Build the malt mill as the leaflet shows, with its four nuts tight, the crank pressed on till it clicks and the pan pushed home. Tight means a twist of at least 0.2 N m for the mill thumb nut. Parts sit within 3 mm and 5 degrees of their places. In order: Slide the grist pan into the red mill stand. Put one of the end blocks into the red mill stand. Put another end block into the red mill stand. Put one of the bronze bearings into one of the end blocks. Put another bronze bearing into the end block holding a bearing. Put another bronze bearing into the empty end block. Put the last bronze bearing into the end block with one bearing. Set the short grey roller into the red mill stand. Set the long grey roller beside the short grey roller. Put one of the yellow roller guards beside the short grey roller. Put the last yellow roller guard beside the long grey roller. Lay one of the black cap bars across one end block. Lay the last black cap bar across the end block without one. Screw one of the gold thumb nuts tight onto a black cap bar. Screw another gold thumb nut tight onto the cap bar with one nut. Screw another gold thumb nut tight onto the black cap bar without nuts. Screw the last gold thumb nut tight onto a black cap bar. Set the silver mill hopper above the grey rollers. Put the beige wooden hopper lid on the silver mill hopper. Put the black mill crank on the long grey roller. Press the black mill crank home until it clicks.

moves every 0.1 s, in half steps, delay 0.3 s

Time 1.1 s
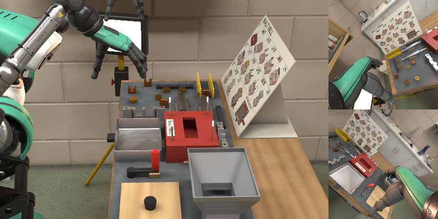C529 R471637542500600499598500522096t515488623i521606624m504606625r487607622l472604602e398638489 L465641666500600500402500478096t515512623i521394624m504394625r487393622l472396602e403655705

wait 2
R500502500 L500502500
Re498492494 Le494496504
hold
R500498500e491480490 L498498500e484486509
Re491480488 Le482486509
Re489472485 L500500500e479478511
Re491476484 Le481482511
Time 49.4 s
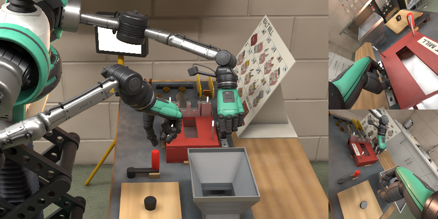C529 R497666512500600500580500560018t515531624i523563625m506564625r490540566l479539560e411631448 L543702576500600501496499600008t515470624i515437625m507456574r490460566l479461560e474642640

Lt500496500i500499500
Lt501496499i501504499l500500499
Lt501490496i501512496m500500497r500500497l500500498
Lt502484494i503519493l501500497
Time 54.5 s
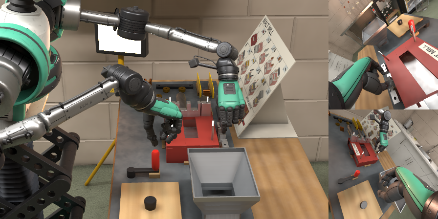C529 R497666512500600500580500560018t515531624i523563625m506564625r490540566l479539560e411631448 L544696576500600500496500600011t515472624i515435625m506456574r490460566l479461559e474639641

L500510500
Lt500498500i500501500r500500499
Lt501494499i501505499m500500498r500499498l500500498
Lt501490497i501510497m500500497r500500497l501500497
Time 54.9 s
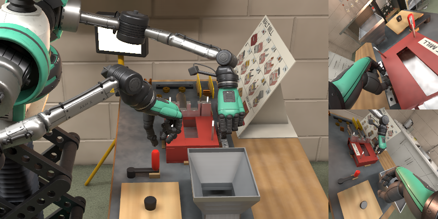C529 R497666512500600500580500560018t515531624i523563625m506564625r490540566l479539560e411631448 L544701576500600501496499600010t515471624i515436625m506456574r490460566l479461559e474642639

Lt501485495i502515495m500500497r500500497
Lt501487496m500500497r500500497l501499497
Li502512496m500500497r500500497
Lm500500497r500500497l500500498
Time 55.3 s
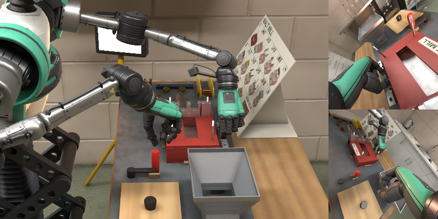C529 R497666512500600500580500560018t515531624i523563625m506564625r490540566l479539560e411631448 L544702576500600501496499600002t516465623i516441624m506456572r490460564l479461558e474642639

Lt501487496i502513496m500500497r500500497l500500498
Lm500500497l500500498
Lt501486495i502513495m500500497r499499497l500499498
Lt501485495i502514495m500500497
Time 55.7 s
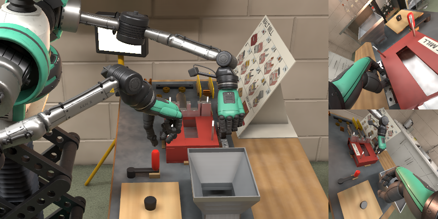C529 R497666512500600500580500560018t515531624i523563625m506564625r490540566l479539560e411631448 L544702576500600501496499600000t516464623i516442624m506456569r491460561l479460555e474642639

hold
L500492500m500499498r500499499l500499499
L500480500
L500456500
